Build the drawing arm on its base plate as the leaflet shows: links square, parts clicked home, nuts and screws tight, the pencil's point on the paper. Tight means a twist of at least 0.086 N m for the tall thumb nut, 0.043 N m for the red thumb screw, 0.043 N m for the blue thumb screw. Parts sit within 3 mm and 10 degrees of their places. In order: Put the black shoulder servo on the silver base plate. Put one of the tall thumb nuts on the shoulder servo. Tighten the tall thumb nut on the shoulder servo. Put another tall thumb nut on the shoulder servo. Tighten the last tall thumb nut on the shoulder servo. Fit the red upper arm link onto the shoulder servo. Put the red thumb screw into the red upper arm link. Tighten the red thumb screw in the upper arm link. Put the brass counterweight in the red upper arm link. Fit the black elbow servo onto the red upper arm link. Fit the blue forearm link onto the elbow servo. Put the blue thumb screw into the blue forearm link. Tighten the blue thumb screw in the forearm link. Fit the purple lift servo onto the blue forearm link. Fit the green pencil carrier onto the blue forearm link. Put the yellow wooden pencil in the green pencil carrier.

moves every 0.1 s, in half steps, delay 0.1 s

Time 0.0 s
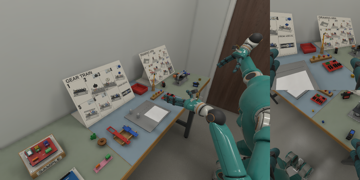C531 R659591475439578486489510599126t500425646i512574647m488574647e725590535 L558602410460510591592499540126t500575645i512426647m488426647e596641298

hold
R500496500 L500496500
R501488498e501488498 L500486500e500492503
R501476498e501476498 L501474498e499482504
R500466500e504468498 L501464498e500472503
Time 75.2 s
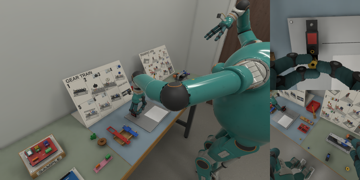C531 R633546499438578496506510599126t500425646i512574647m488574647e716544540 L504634412500600500576500565000t500510629i512487630m488501627e533563345

L499500502500482500500
hold
hold
hold
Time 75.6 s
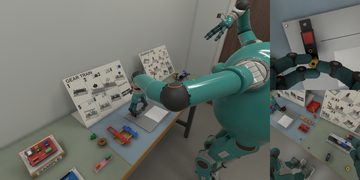C531 R633546499438578496506509599126t500425646i512574647m488574647e715544540 L504634412500600500582500558000t500510629i512487630m488501627e533563344

hold
L497496497500478500500t500492495i500509496
L495492496500454503500t500498499i500503499m500501500
L496494499500432503500t500501500i500499500m500499500
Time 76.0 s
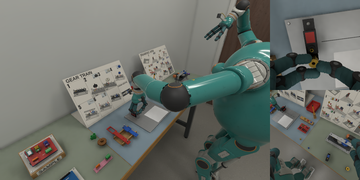C531 R633546499438578496506509599126t500425646i512574647m488574647e716544540 L504634412500600500574500567000t500511630i512487631m488501627e533563344

L497494500499416502500t500502499i500498499m500497500
L499496502500410500500t500502499i500496499m500496500
L499498504500408500500t500503499i500495500m500494501
L499500504500408500500t500506499i500495500m500486502
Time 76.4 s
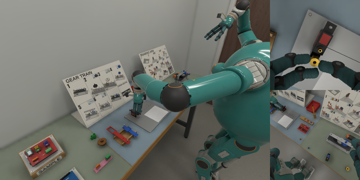C531 R633546499438578496506509599126t500425646i512574647m488574647e716544540 L504633412500600500522500598006t500514630i512484630m488498627e533563344

L499500504499416502500i500499500m500487502
L500500503497446500500t500502500i500501500m500489502
Lm500494502
L500500500
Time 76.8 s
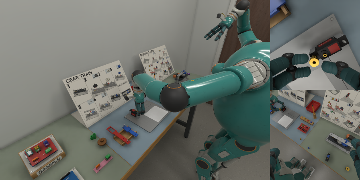C531 R633546499438578496506509599126t500425646i512574647m488574647e716544540 L504633413500600499472501596018t500519629i512482631m488485630e532564345

hold
Lt500494500i500504500m500504500
L500504500i500505500
L500506500i500505500m500505500
Lt500497500i500505500m500505500
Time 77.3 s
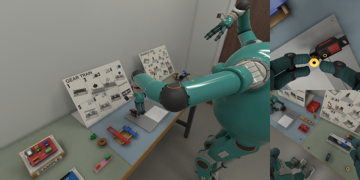C531 R633546499438578496506509599126t500425646i512574647m488574647e716544540 L504633413500600499473501596012t500515629i512485631m488486630e532564345

L500502500500502500500t500502500i500500499m500505500
Li500500499m500505500
L500502500501502498500m500505500
L500502500t500499500m500502500
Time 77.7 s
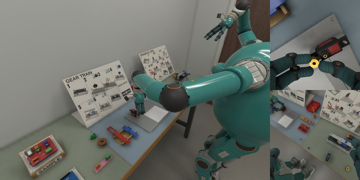C531 R633546499438578496506509599126t500425646i512574647m488574647e716544540 L504634413500600499473501596009t500515629i512486630m488491630e532564345

Lt500495498i500503499m500501499
L500500500500502500500t500491495i500507497m500504496
L500500500500506500500t500491495i500508497
L501500498500520500500t500493496
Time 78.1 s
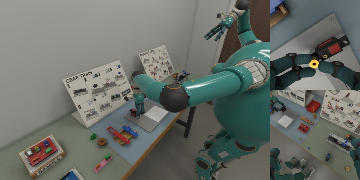C531 R633546499438578496506509599126t500425646i512574647m488574647e716544540 L504634413500600500474500597005t500513629i512487630m488494629e532564345

L501498496500536500500t500492496i500509496m500503499
L501500496500544500500
L501500496500544500500t500490494i500510495m500503500
L500500494502544501500t500490494i500511495m500503499e501490496
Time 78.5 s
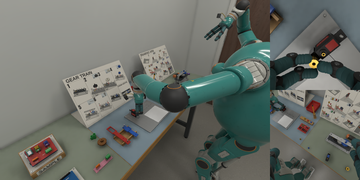C531 R633546499438578496506509599126t500425646i512574647m488574647e716544540 L504634413500600500502500600001t500511629i512487630m488499627e533564345

L498500496502542501500t500489493i500511494m500503498
L498498496500526500500t500488493i500513494m500504498
hold
Lm500503499
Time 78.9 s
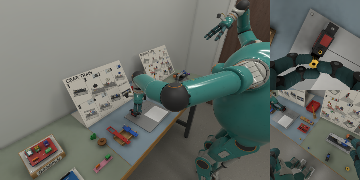C531 R633546499438578496506509599126t500425646i512574647m488574647e716544540 L504634413500600500525500597000t500511629i512488630m488501626e533563345

hold
L498500496500506500500
L497500495500542500500
L497500495500574500500
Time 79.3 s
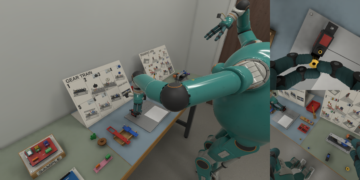C531 R633546499438578496506509599126t500425646i512574647m488574647e716544540 L504634412500600500528500596000t500511629i512488631m488501627e533563345

L498500493500556500500
hold
hold
L498500493500500500500
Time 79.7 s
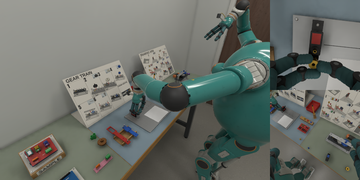C531 R633546499438578496506510599126t500425646i512574647m488574647e716544540 L504634413500600500560500580000t500511629i512489630m488502626e533563345

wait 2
L500500500500500500500
hold
L500500497t500488493i500513493m500503499
hold
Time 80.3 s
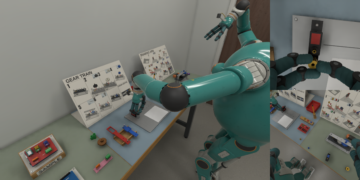C531 R633546499438578496506509599126t500425646i512574647m488574647e715544540 L504634413500600500561500580000t500510629i512488631m488502627e533563345

L500500500
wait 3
Lt500489493
Lt500495497i500507497m500501499
Lt500501500i500501500m500499500
Lt500502500i500499500m500498500
Lt500503500i500498500m500497500
Lt500503499i500497499m500495500
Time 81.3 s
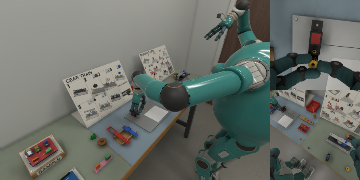C531 R633546499438578496506509599126t500425646i512574647m488574647e716544540 L504634413500600500560500580001t500512629i512487631m488501626e533563345

Lt500508500i500492499m500485502
Li500490499m500481503
Lm500477505
Lt500501500i500499500m500481504
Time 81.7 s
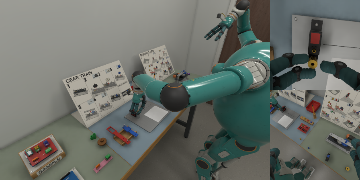C531 R633546499438578496506509599126t500425646i512574647m488574647e716544540 L504634413500600500560500580019t500519629i512479630m488487628e533563345

Li500504500m500495502
Lm500503500
Lm500506500
hold
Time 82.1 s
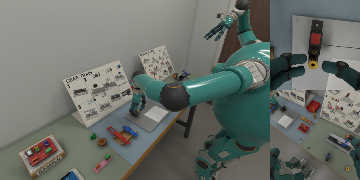C531 R633546499438578496506509599126t500425646i512574647m488574647e716544540 L504634413500600500560500580023t500519629i512481630m488479630e533563345

hold
L505480504505490504500t500503500i500498500m500498500
L511462512508478509500
L525464538514464512500
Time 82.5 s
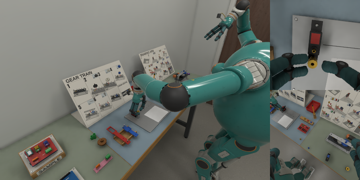C531 R633546499438578496506509599126t500425646i512574647m488574647e716544540 L504633413499600501558500581022t500520629i512481630m488481631e533562344

L540478567519452514500
L550488583521444510500
L553490588520442501500
L553494591514440493500
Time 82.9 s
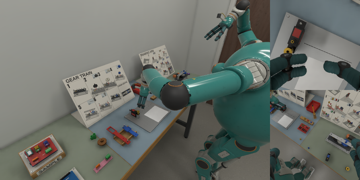C531 R633546499438578496506509599126t500425646i512574647m488574647e716544540 L512627426487599511528492596026t500522629i512479630m488479631e532562346

L552498596510438488500
L552506596509438484500
L552510593504438483500
L550516591497438482500
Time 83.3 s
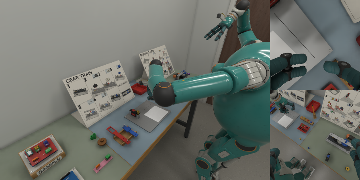C531 R633546499438578496506509599126t500425646i512574647m488574647e716544540 L525627449490598515476483596026t500522629i512479630m488479631e528574369

L547518589490442481500
L544520581482446481500
L539520571478452483500
L531522556481464489500
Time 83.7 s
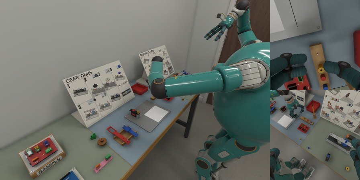C531 R633546499438578496506509599126t500425646i512574647m488574647e716544540 L536631467500600503436498577026t500522629i512479630m488479631e531580394

L520520538487476494500
L510512519494488498500
L503504505500496500500
hold
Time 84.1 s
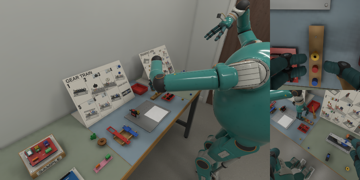C531 R633546499438578496506509599126t500425646i512574647m488574647e716544540 L539634474505600494425508566026t500522629i512479630m488479631e534581403

hold
L501512498
L500522497
L500526497501500498500
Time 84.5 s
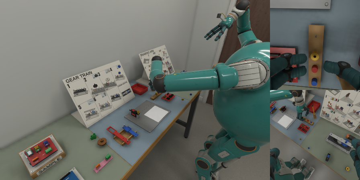C531 R633546499438578496506509599126t500425646i512574647m488574647e716544540 L540635474505600495425507566026t500522629i512479630m488479631e534582402

L500522500
L502514501
hold
hold
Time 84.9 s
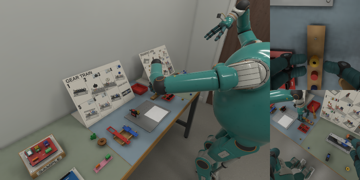C531 R633546499438578496506509599126t500425646i512574647m488574647e716544540 L540640474506600496425507566026t500522629i512479630m488479631e534584402

hold
Lt500494500i500505500m500505500
hold
Lm500505500
Lt500497500i500505500m500505500
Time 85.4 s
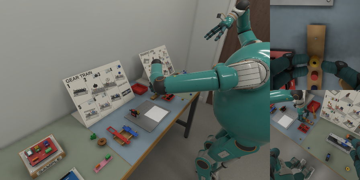C531 R633546499438578496506509599126t500425646i512574647m488574647e716544540 L540640474506600496425507566018t500518629i512483630m488483631e534584402

Lt500498500i500504500m500505500
Lt500498500i500505500m500505500
Lt500497500i500505500m500505500
Lt500496500i500500501m500505500
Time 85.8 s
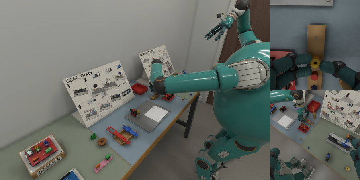C531 R633546499438578496506509599126t500425646i512574647m488574647e716544540 L540640474506600496425507566011t500515630i512487630m488488631e534584402

Lt500501500i500499500m500505500
Lm500505500
Lt500499499i500503498m500500499
Lt500496498i500504498m500500498
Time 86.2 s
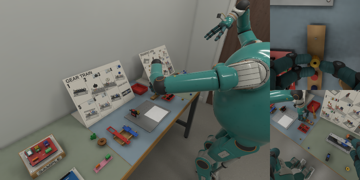C531 R633546499438578496506509599126t500425646i512574647m488574647e716544540 L540640474506600496425507566008t500515630i512487631m488494631e534584402

Lt500494497i500505498m500501498
Lt500495498
Li500505498
hold
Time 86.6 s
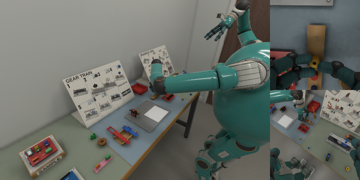C531 R633546499438578496506509599126t500425646i512574647m488574647e716544540 L540640474506600496425507566005t500512629i512487631m488494629e534584402

Li500506498m500501500
hold
hold
L500476497504492501500
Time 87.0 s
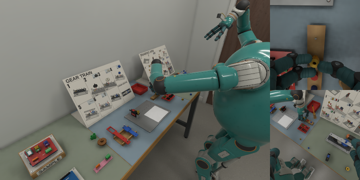C531 R633546499438578496506509599126t500425646i512574647m488574647e716544540 L540640474506600496425507566004t500512629i512487631m488495629e534584402

L497452495510482504500
L486448483522468506500
L477460469532454506500
L466466460534446506500
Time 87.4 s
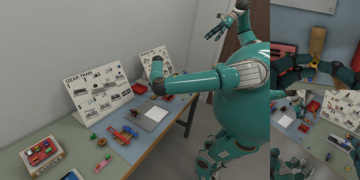C531 R633546499438578496506510599126t500425646i512574647m488574647e716544540 L538631472502600509414497551004t500512629i512487631m488495629e531582395

L463468457536444505500
L463472457537444500500
L461472456534444498500t500497499i500507497
L458470453525442490500
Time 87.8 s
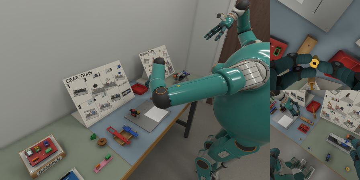C531 R633546499438578496506510599126t500425646i512574647m488574647e715544540 L529624463490593534401487509004t500512629i512488631m488495629e529582372

L457472452517440483500
L453476451513438482500e506480444
L451480450511438481500
L451488447511438481500
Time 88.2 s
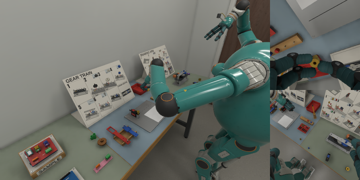C531 R633546499438578496506510599126t500425646i512574647m488574647e715544540 L519618452483590541407500463004t500513629i512488631m488495629e531580356

L449494445510438482500
L451504447511438481500
L452510448511438481500
L453516451503440479500
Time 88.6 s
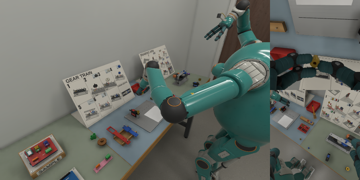C531 R633546499438578496506509599126t500425646i512574647m488574647e715544540 L508617440478589540436517425004t500513629i512488631m488495629e534577346

L454518455495442475500
L457520458488444471500
L458520460485444468500
L459522462482446469500
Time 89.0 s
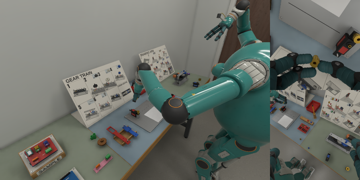C531 R633546499438578496506509599126t500425646i512574647m488574647e715544540 L498621430482595526478522405004t500513629i512488631m488495629e535577344

L461524463480448472500
L468528470481456476500
L477528477486468483500
L488518487491484492500
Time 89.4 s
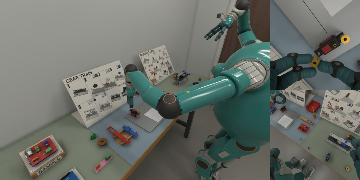C531 R633546499438578496506509599126t500425646i512574647m488574647e715544540 L491627423496599509517510402004t500513629i512488631m488495629e532579352

hold
hold
L500500500500500500500
hold
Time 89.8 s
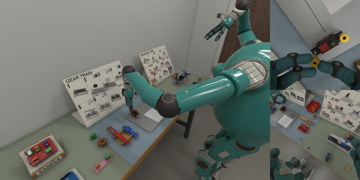C531 R633546499438578496506509599126t500425646i512574647m488574647e715544540 L490629421497600507522507403004t500513629i512488631m488495629e531579355

hold
L500504500
L500508503497500500500
L500510503496500499500
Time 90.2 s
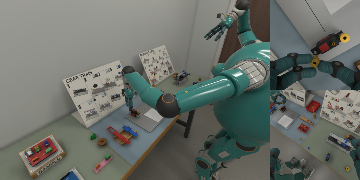C531 R633546499438578496506509599126t500425646i512574647m488574647e715544540 L490630421498600506522506403004t500513629i512488631m488495629e531580355

L500508503
L502508501497500500500i500507496
L502508501
L500506500
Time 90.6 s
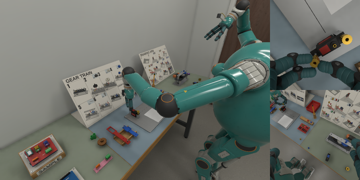C531 R633546499438578496506509599126t500425646i512574647m488574647e715544540 L490632422498600504522504402004t500513629i512488631m488495629e531580357

L500506500
L500506500
L500506500
L500506500
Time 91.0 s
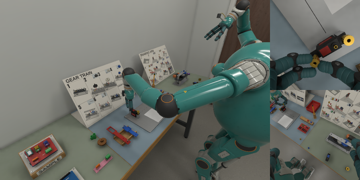C531 R633546499438578496506509599126t500425646i512574647m488574647e715544540 L490633422498600504522504402004t500513629i512488631m488495629e531581357

L500504500
L500504500
L500506500
L500508500
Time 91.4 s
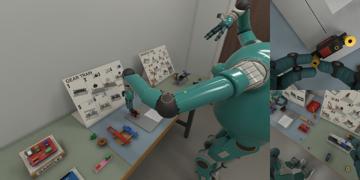C531 R633546499438578496506509599126t500425646i512574647m488574647e715544540 L490633422498600504522504402004t500513629i512488631m488495629e531581357

L498498499
hold
L497500500
hold
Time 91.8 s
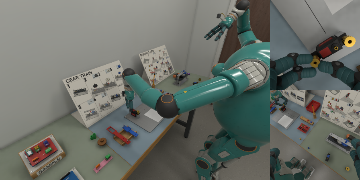C531 R633546499438578496506510599126t500425646i512574647m488574647e715544540 L490633422498600504522504402004t500513629i512488630m488495629e531581357

hold
hold
L497500500500540500500
L497500503497582500500
L497500503496596502500
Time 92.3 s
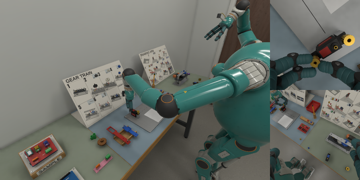C531 R633546499438578496506509599126t500425646i512574647m488574647e715544540 L490633422498600504510504401004t500513629i512488631m488495629e531581357

L499500504497596500500
L500500503499598502500
L500500503499598502500
L500500503497598500500
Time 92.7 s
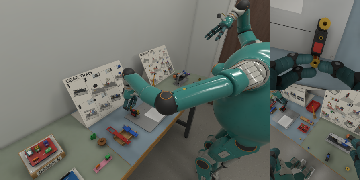C531 R633546499438578496506509599126t500425646i512574647m488574647e715544540 L491633423499600502442501419004t500513629i512488631m488495629e530579358

L502500501498598499500
L502500501498598499500
L500500500498590499500
L500500500500556500500
